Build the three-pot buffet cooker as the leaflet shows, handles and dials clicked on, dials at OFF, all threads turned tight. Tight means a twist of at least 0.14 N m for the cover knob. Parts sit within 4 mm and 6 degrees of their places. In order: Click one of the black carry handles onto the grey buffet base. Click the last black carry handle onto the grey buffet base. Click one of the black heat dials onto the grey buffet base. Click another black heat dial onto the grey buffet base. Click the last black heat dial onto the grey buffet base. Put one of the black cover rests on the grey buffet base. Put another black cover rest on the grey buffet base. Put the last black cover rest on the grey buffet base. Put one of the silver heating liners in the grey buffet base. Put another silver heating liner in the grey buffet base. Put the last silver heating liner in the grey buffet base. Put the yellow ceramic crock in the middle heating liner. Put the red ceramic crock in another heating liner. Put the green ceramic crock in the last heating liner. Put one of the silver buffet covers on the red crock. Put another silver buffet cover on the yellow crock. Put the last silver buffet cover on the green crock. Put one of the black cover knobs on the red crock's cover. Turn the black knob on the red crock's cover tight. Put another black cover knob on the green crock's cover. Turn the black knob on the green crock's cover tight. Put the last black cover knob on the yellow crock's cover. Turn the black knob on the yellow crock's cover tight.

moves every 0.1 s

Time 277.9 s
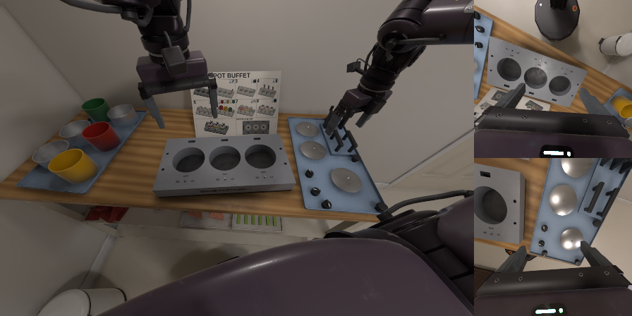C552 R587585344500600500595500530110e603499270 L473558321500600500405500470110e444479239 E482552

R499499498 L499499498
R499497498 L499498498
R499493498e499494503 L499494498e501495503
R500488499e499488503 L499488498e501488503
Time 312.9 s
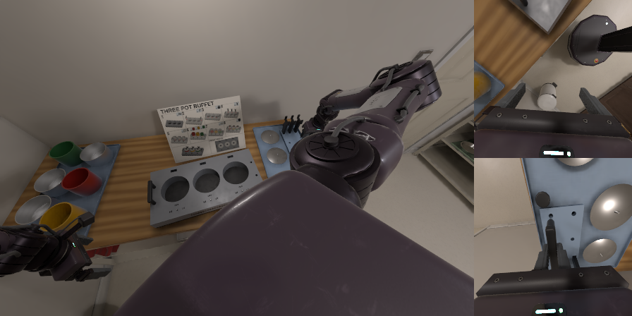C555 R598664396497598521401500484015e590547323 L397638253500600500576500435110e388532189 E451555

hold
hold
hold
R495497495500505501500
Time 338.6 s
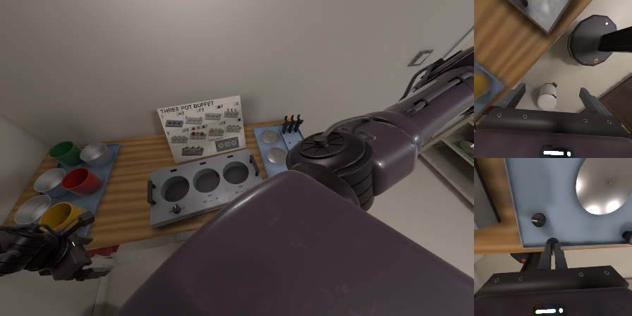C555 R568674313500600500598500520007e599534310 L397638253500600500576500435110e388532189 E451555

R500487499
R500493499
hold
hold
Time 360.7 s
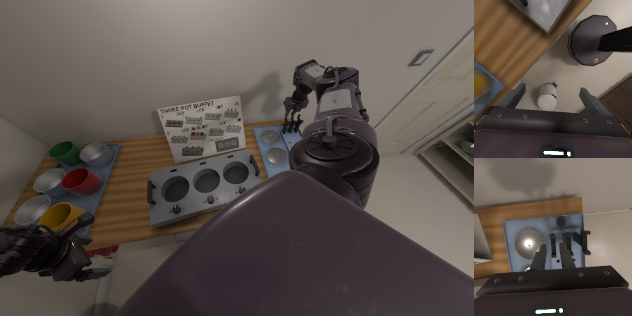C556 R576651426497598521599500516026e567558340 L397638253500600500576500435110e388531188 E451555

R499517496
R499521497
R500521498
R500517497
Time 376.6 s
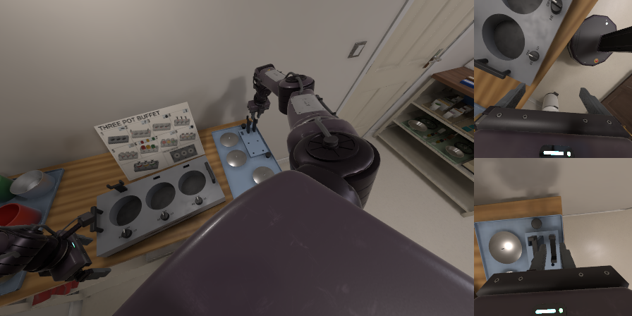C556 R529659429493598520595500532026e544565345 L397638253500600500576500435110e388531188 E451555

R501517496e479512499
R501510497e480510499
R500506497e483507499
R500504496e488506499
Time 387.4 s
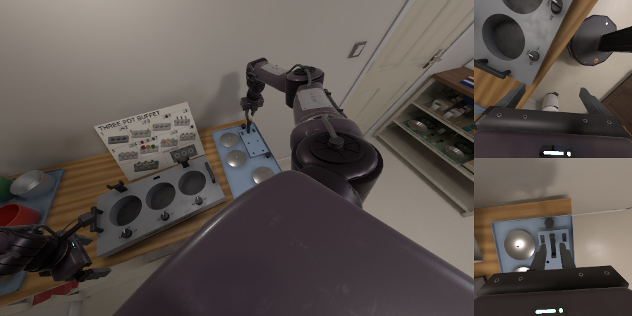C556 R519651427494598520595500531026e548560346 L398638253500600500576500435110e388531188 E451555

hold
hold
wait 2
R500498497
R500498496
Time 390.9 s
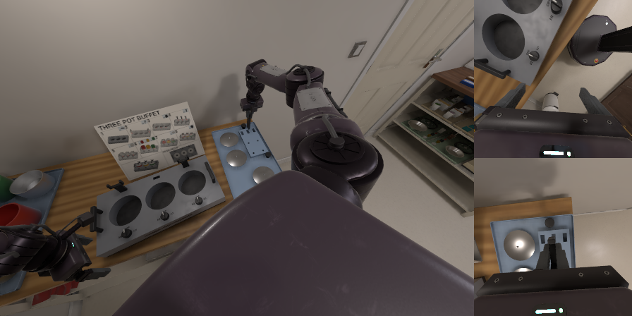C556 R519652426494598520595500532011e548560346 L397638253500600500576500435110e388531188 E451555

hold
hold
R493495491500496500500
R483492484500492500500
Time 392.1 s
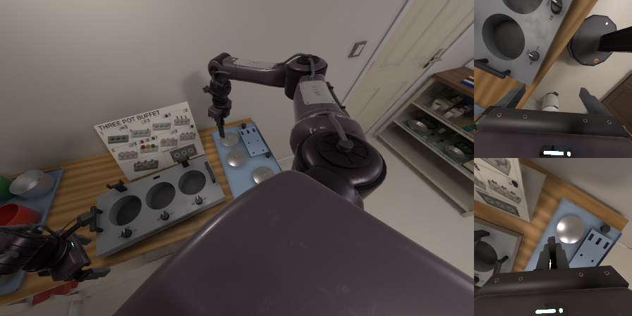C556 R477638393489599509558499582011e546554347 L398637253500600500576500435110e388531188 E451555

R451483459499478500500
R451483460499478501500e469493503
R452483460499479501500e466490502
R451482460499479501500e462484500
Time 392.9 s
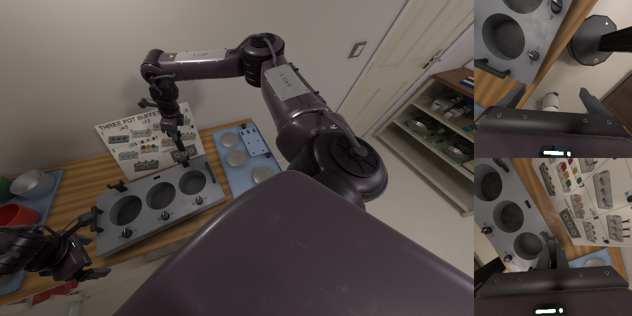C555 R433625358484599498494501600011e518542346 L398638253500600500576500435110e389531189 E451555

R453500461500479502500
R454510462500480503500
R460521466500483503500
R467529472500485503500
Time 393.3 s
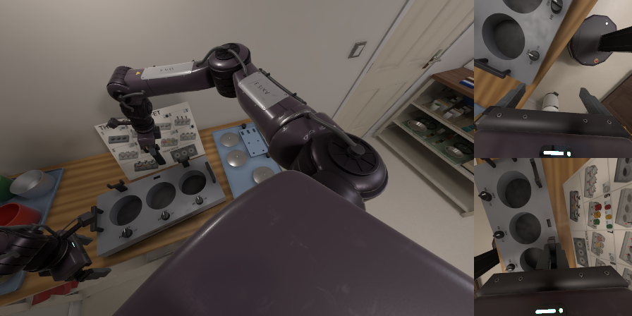C555 R413632343482598493466501594011e500545339 L398638253500600500576500435110e389531189 E451555

R476530479500489502500
R485527486500493502500
R492521492500496502500
R498515496501498501500
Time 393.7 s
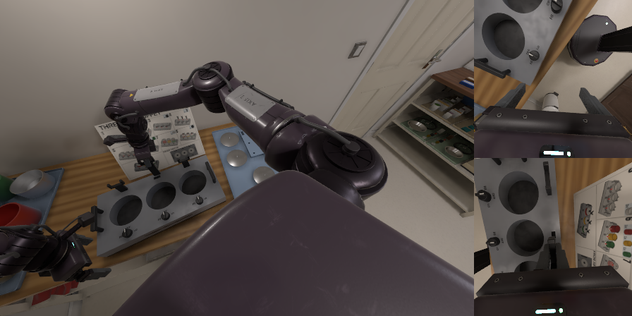C555 R406643337481598491456500590011e491552333 L398638253500600500576500435110e389531189 E451555

R501508499
R502502500500500500500
hold
hold
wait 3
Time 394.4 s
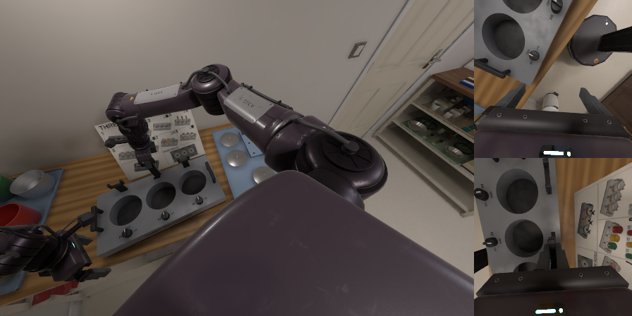C555 R406644337481598491456500590011e490553333 L398638253500600500576500435110e389531189 E451555

R503499501
hold
R503499500
hold
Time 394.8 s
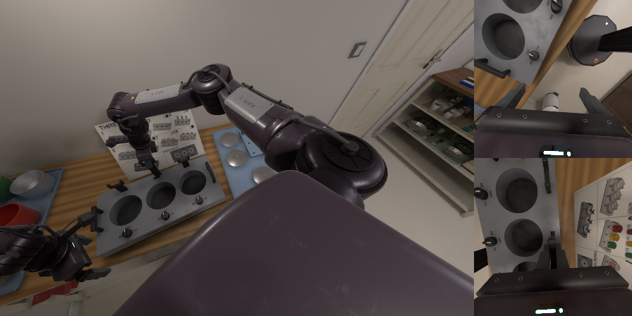C555 R407644338481598491456500590011e491553333 L398638253500600500576500435110e389531189 E451555

hold
R497502496
R493506494
R494508495
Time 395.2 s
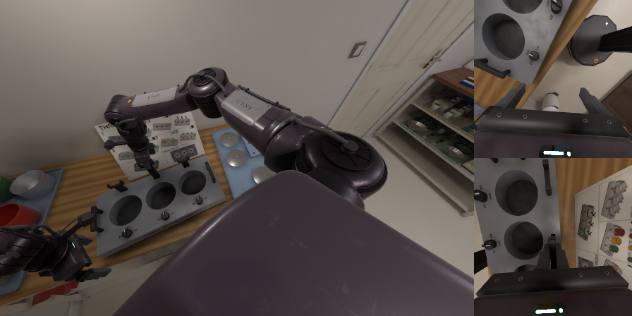C555 R404646336481598491456500590011e488554331 L398638253500600500576500435110e389531189 E451555

R498507498
R501507499
R503506500
R503503500
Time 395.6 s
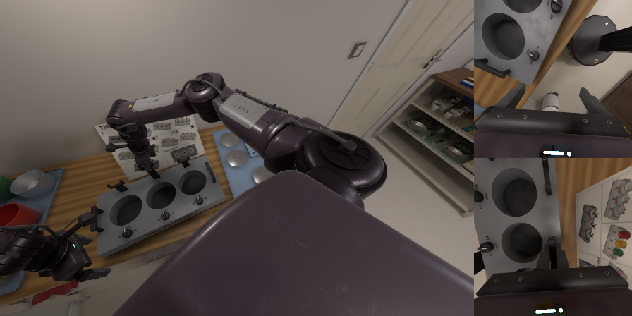C555 R404650336481598491456500590011e487556330 L398638253500600500576500435110e389531189 E451555

hold
hold
R502509499
R502518499
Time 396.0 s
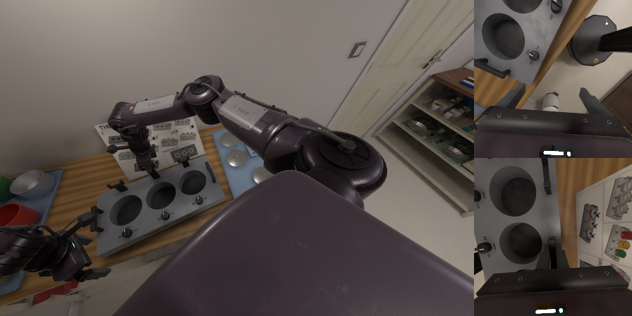C555 R404653336481598491456500590011e486557329 L398638253500600500576500435110e389531189 E451555

R502520499
R502517499
R502513499
R503508500501500500515
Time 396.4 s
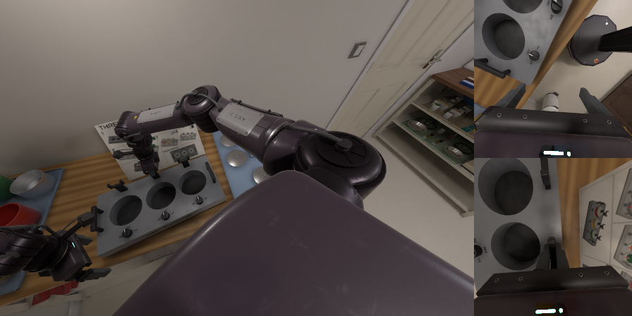C555 R404660336481598491456500590011e485562326 L398638253500600500576500435110e389531189 E451555

R503504499
R502500499500500501500
hold
hold
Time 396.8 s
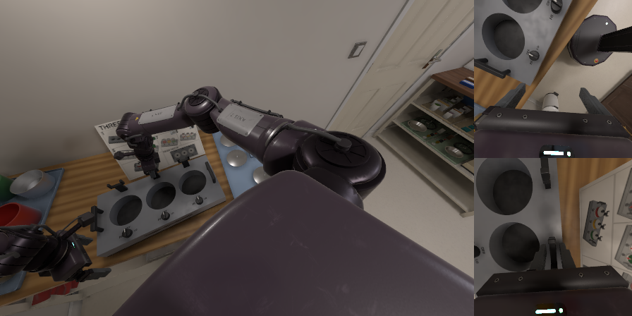C555 R404661336481598491456499590026e485563327 L398638253500600500576500435110e389531189 E451555

hold
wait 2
R503489500
R503478500
R504470499
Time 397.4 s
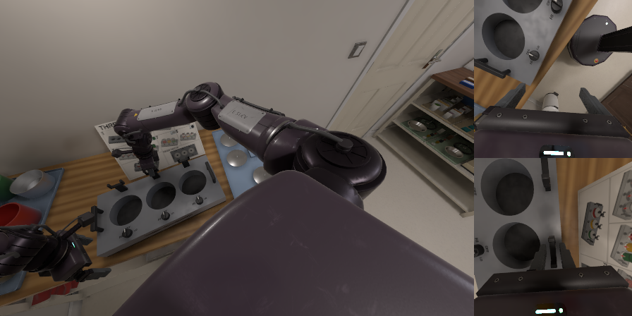C555 R404656337480598492456499590026e486560328 L398638253500600500576500435110e389531189 E451555

R507466498500500499500
R517469497501500498500
R529476494501500497500e520483516
R544482493501500496500
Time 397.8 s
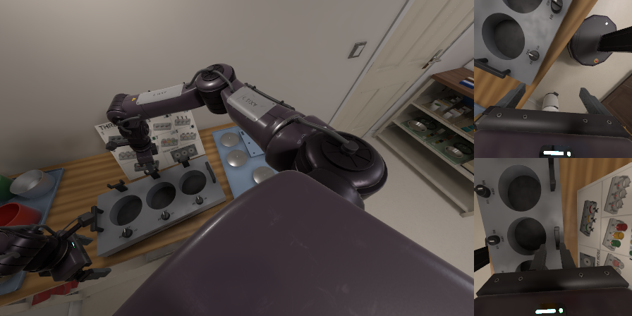C555 R411643335483598493456499590026e494552335 L398638253500600500576500435110e389531189 E451555

R556487491502500495500
R562491489502500494500
R563493489502500493500
R559495490502500494500e531487510 Le500501503
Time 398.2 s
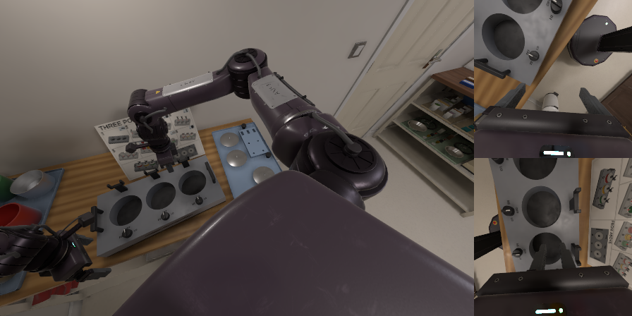C555 R436639331491600496456499590026e512549344 L398638253500600500576500435110e389531189 E451555

R553496490502500494500e526482507
R544497491502500495500e520487504
R536498493502500496500e515488502
R526499495501500497500e510491501
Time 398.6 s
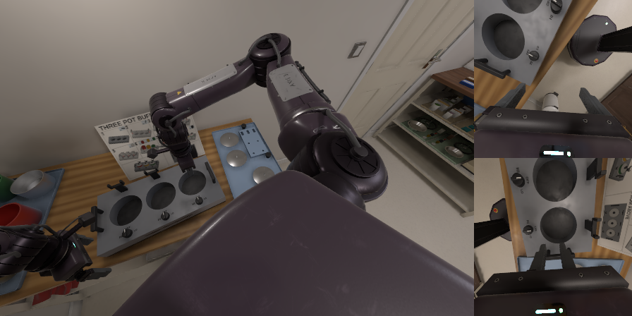C555 R456637327498600500456499590026e523542347 L398638253500600500576500435110e389531189 E451555

R517498496500500498500
R510499498500500498500
hold
hold
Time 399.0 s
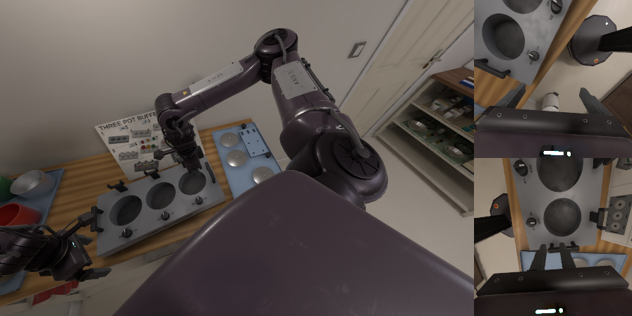C555 R460637327500600500456500590026e525541347 L398638253500600500576500435110e389531189 E451555

hold
hold
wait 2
R500500498
hold
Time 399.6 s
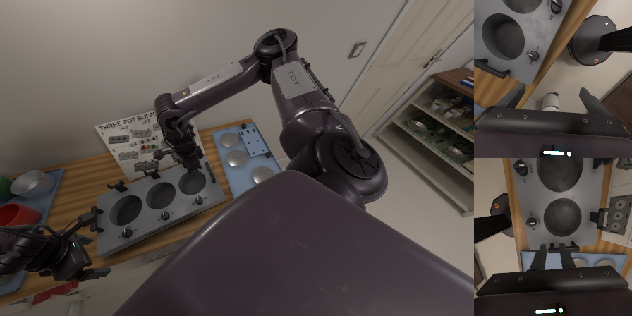C555 R460637326500600500456500590026e525541347 L398638253500600500576500435110e389531189 E451555

hold
hold
hold
B500503496
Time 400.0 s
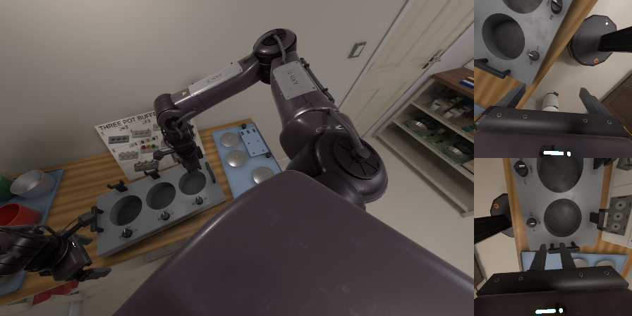C555 R460637326500600500456500590026e525541347 L398638253500600500576500435110e389531189 E451555

B499508488
B499514480
B499520472
B499526465
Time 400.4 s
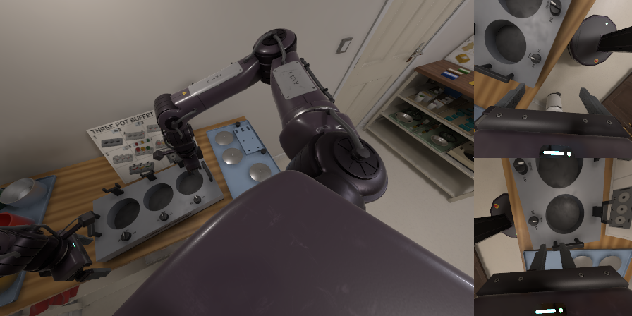C556 R460637326500600500456500590026e524541348 L398638253500600500576500435110e389531188 E451555

B499532458
B499536451
B499541444
B499545439
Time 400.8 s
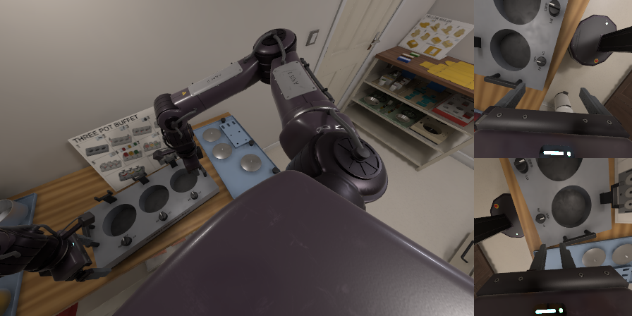C555 R460637326500600500456500590026e523541349 L398638253500600500576500435110e391531188 E451555

B499548434
B500551430
R500499499 B500554426
B500556423
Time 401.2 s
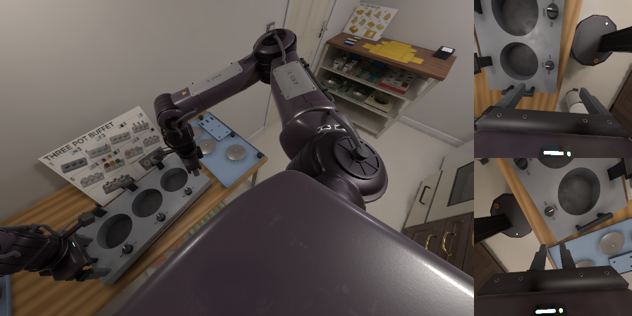C555 R460637326500600500456500590026e522541350 L397638253500600500576500435110e391531188 E451555

B500557422
B500558421
B500558420
B500558420
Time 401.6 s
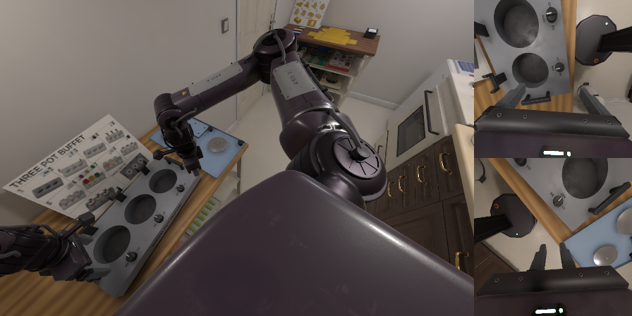C555 R460637327500600500456500590026e523541350 L398638253500600500576500435110e391531188 E451555

B500557421
B500556424
B500554427
B499551430
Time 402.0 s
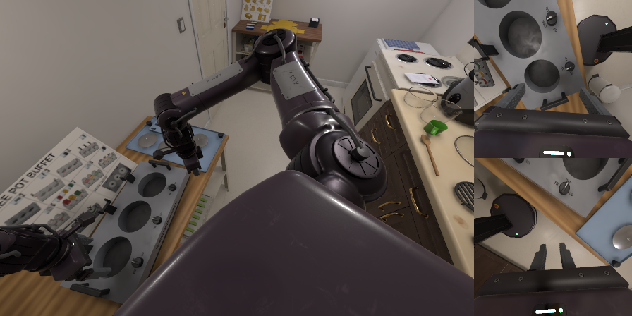C555 R460637327500600500456500590026e523541350 L398638253500600500576500435110e391531189 E451555

B499547435
B499544440
B499539446
B499535452
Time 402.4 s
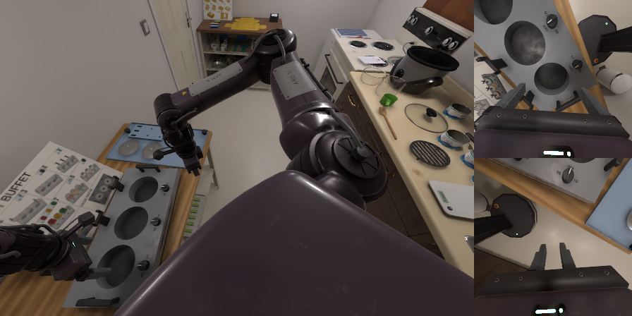C555 R460637327500600500456500590026e524541349 L398638253500600500576500435110e391531189 E451555

B499530459
B499525466
B499519474
B499513482
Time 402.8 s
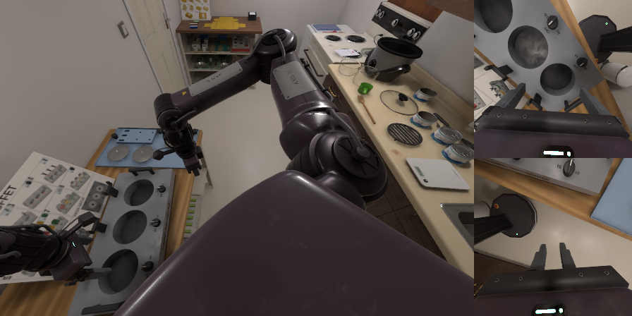C555 R460637327500600500456500590026e525541348 L398638253500600500576500435110e390531189 E451555

B500507490
hold
hold
hold
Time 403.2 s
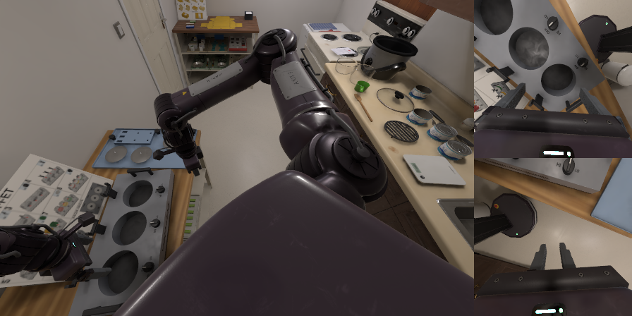C555 R460637326500600500456500590026e525541347 L398638253500600500576500435110e389531189 E451555

hold
hold
hold
hold
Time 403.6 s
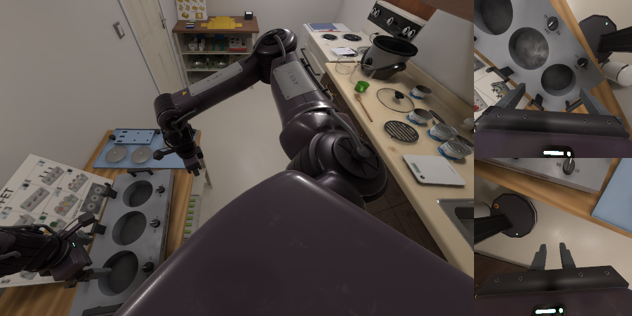C555 R460637326500600500456500590026e525541347 L398638253500600500576500435110e389531189 E451555

hold
E501500
E510500
E531500
E559500
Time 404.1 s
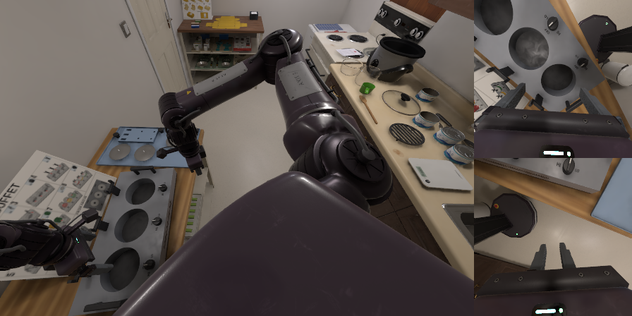C555 R464637328500600500460500592026e531541346 L399638258500600500573500431110e387531194 E453555

E589500
E616500
E638500
E652500
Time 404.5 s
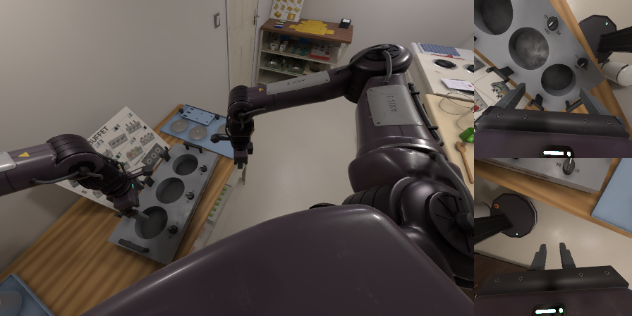C556 R513637334500600500506500600026e580541320 L423638300500600500535500406110e384531249 E480555

E660500
E659500
E651500
E636500
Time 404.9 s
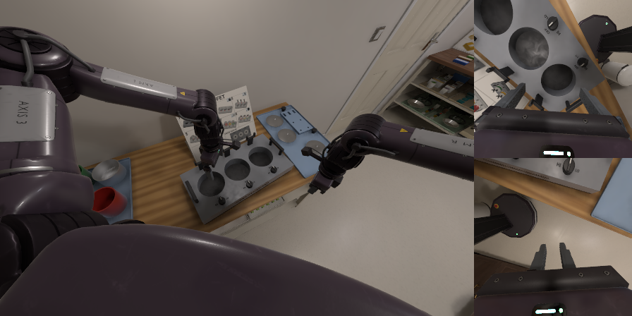C556 R579637301500600500569500573026e621541247 L488638334500600500466500406110e425531320 E520555

E613500
E585500
E553500
hold
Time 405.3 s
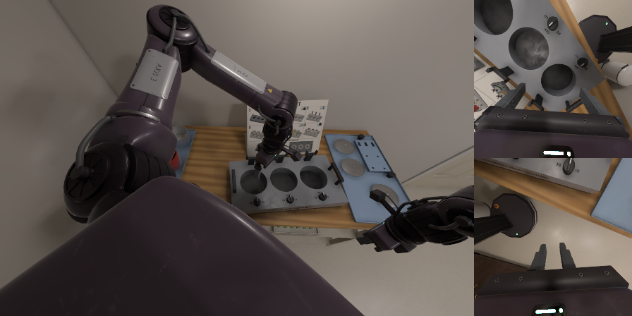C555 R602637263500600500593500538026e618541196 L533638330500600500430500429110e469531343 E544555

hold
hold
hold
hold
hold
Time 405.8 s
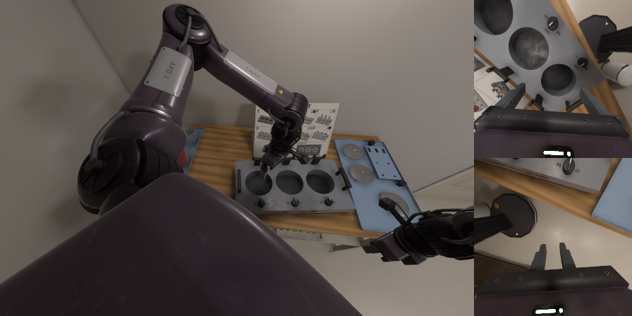C555 R603637259500600500594500534026e617541192 L536638328500600500427500431110e474531344 E547555

L493500502500494500460
L487500507500487500460e484510504
L478502512500479500460e474516505
L471504516500472500500
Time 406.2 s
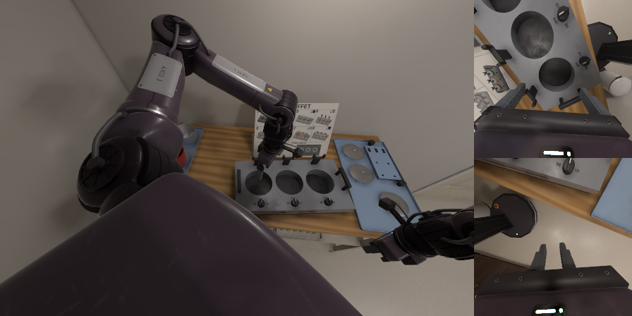C555 R603638259500600500594500534026e617541192 L529639333500600500447500415103e466535345 E547555

L467506519500467500500
L464509519500464500460
L464512518500463500460e464518496
L464514518500463500460e465517494
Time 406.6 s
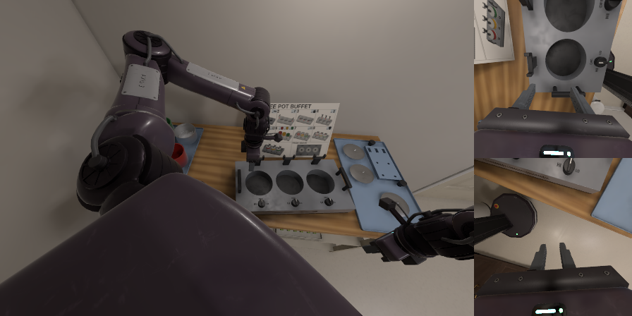C555 R603637259500600500594500534026e617541192 L514643341501600499500499400070e449541344 E547555

L463516518500463501460e470514493
L463517518500463501460
L463518517500463500461
L463517515501463500500
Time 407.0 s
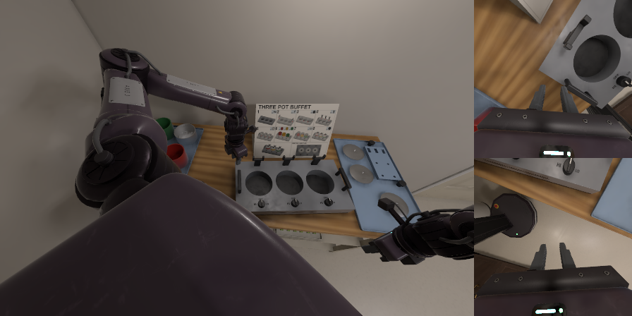C555 R603638259500600500594500534026e617541192 L498652349500600499555499417030e434548340 E547555

L463515515501463500500
L463515515500463500500
L462514514500464501500
L462512513500464500500
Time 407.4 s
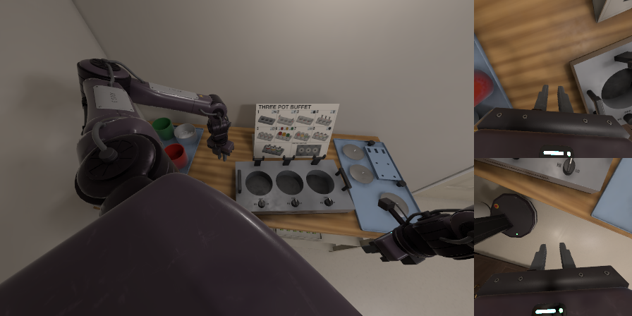C555 R603638259500600500594500534026e617541192 L481659357500600500592500460018e424550334 E547555

L463510512500463500500
L462508511500463500500
L462506511501463500500
L461505511500463501500e486502487
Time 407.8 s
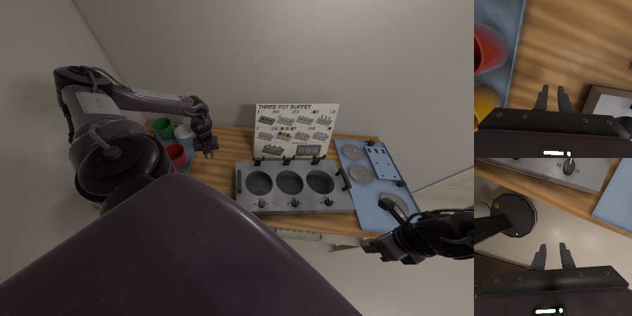C555 R603638259500600500594500534026e618541192 L464663362500600500598500518018e415551327 E547555

L461502510500463501500e487503487
L462500509500463500500e487502486
L461497509500463500500e488501487
L460495508500463500500e488501486
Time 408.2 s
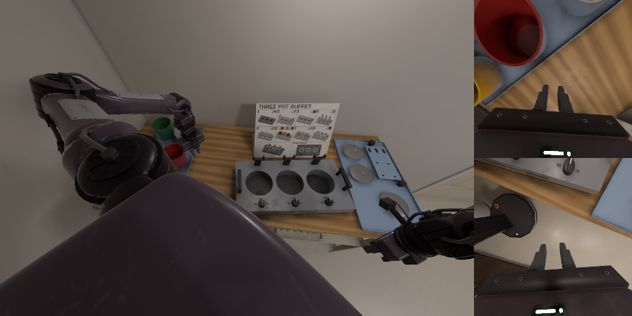C555 R603637259500600500594500534026e618541192 L447663367500600499572500569018e408551320 E547555

L461492508501463500500e488502485
L461490507500463501500e490503486
L460489506500463501500
L460489505500464500500
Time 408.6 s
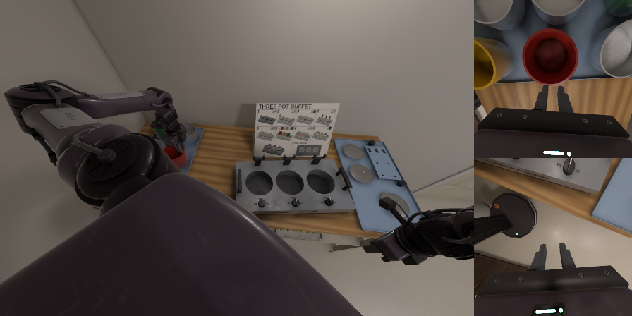C555 R604637259500600500594500534026e618541192 L429658371500600500523500597018e403552312 E547555

L460490505500463500500
L460492504500463500500
L460495504500463500500e497505493
L460500503500464500500e499507498
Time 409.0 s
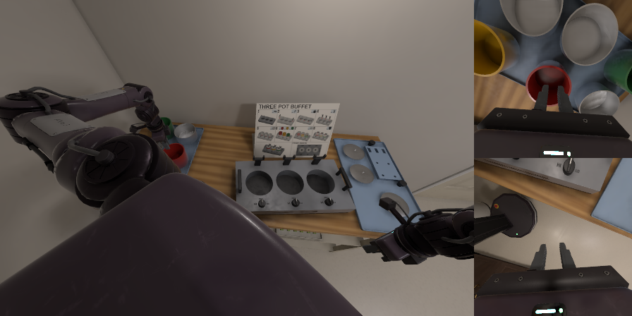C555 R604637259500600500594500534026e618541192 L411656374501600500465500594018e400553308 E547555

L462506502500466501500e502505503
L466510502500469501500e504505506
L472513502500475500500e506505508
L477515500500480500500e506507510
